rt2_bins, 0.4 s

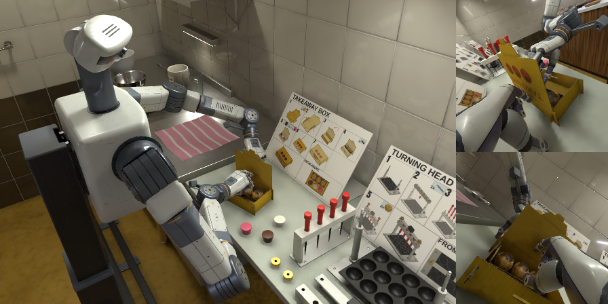R 471 31 53, 58 16 -80, 77 22 60, 25, tips 15 33 124, 15 101 124, 6 44 74, -10 40 66, -21 39 59. L 541 113 41, -33 -11 -94, 15 97 -16, 54, tips 15 0 124, 15 -95 126, 6 -43 74, -10 -40 66, -22 -39 59. Base. Camera -112 -909 953, 41 73 -55, 85 -52 -6

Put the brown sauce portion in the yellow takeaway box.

0 122 126 154 126 135 128 191 128 128 128 128 128 128 128 128 128 128 128 128 128 128 128 128 128 128 128 128 128 110 128 128 128 128 128 128 128 128 128 128 128 128 128 128 128 128 128 128
